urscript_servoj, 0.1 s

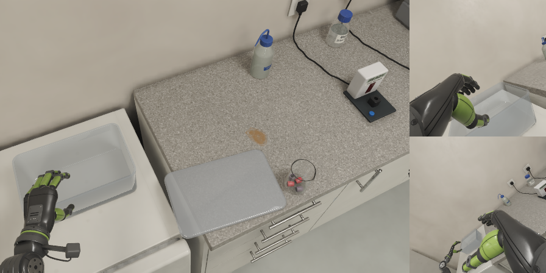R joints 73 34 -15 108 -79 74 -95, 399 -74 463, -33 94 -14, 95 32 -3, 96, tips 15 -12 123, 21 106 124, 4 106 125, -13 107 122, -28 104 102. L joints -7 34 76 111 66 -72 -12, 313 636 153, 66 6 -75, -66 -43 -62, 63, tips 15 -8 124, 21 -86 125, 3 -86 125, -12 -86 122, -28 -88 109. Torso joints 424. Camera 54 218 990, 53 15 -83, 32 -95 3
servoj([1.2666, 0.5978, -0.2573, 1.8864, -1.3873, 1.2846, -1.6652]) # right
rq_move(0) # right
set_thumb([0.015, -0.012, 0.123]) # right
set_index([0.021, 0.106, 0.124]) # right
set_middle([0.004, 0.106, 0.125]) # right
set_ring([-0.013, 0.107, 0.122]) # right
set_little([-0.028, 0.104, 0.102]) # right
servoj([-0.1293, 0.5901, 1.3233, 1.9297, 1.1494, -1.2609, -0.2157]) # left
rq_move(87) # left
set_thumb([0.015, -0.008, 0.124]) # left
set_index([0.021, -0.086, 0.125]) # left
set_middle([0.003, -0.086, 0.125]) # left
set_ring([-0.012, -0.086, 0.122]) # left
set_little([-0.028, -0.088, 0.109]) # left
set_torso([0.424])

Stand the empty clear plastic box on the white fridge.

servoj([1.2672, 0.5970, -0.2586, 1.8859, -1.3884, 1.2843, -1.6647]) # right
servoj([-0.1390, 0.5712, 1.3701, 1.9797, 1.1616, -1.2386, -0.2731]) # left
rq_move(88) # left
set_thumb([0.015, -0.008, 0.125]) # left
